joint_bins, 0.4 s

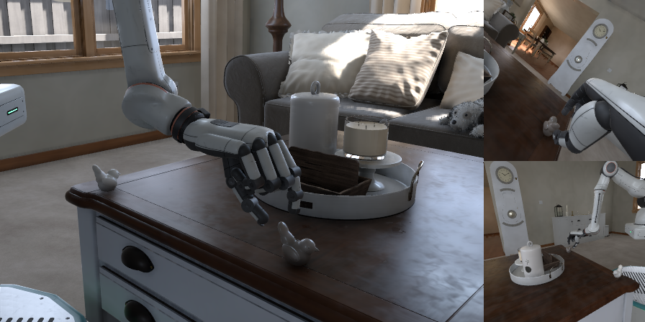R joints -12 47 124 -155 69 155, 656 -14 91, 41 -22 -89, 78 -43 46, 23, tips 21 35 177, 21 97 178, 9 62 105, -14 57 94, -30 56 85. Torso joints 351. Camera 575 -824 407, 3 96 -28, 100 -2 1

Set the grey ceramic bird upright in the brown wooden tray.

131 142 117 123 131 130 44 128 128 128 128 128 128 128 128 128 128 128 128 128 128 128 128
